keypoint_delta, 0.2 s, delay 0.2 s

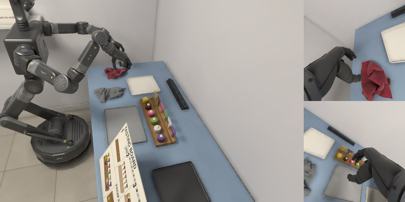R -138 627 1004, 0 100 0, 99 0 16, 50, tips 15 14 124, 24 79 125, 6 79 125, -10 41 66, -22 39 59. L -218 776 1436, 2 100 2, -76 2 -65, 59, tips 15 -10 124, 24 -84 125, 6 -84 125, -10 -40 66, -21 -39 59. Base. Camera 1770, 5 66 75, 100 -7 0

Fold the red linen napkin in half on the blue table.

R500500500504500501495500499t500500500i500500500m500500500r500500500l500500500 L521553532508501492496498516t500501500i500500500m500499500r500500499l499500500 B500500500
